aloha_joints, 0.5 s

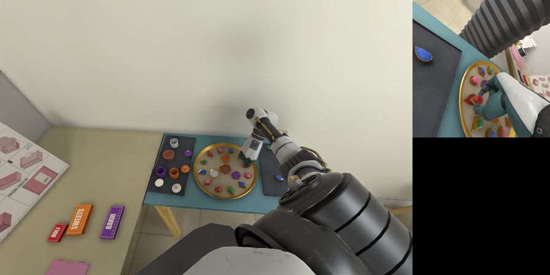R joints 14 43 60 73 -104 -142, 315 -474 816, 16 9 -98, -50 87 0, 10, tips 15 29 124, 15 64 125, 7 45 62, -10 42 56, -22 42 51. Torso joints 449. Base. Head -36 50. Camera 54 -51 1547, 52 -37 -77, -58 -81 0
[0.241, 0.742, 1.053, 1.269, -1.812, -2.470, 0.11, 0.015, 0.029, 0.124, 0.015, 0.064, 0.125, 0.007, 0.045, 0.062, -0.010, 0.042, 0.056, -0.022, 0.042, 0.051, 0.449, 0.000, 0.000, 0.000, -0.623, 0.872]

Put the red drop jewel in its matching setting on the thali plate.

[0.262, 0.720, 1.020, 1.214, -1.834, -2.526, 0.00, 0.016, 0.041, 0.121, 0.017, 0.053, 0.122, 0.007, 0.045, 0.062, -0.011, 0.043, 0.056, -0.021, 0.041, 0.051, 0.449, 0.000, 0.000, 0.000, -0.623, 0.872]
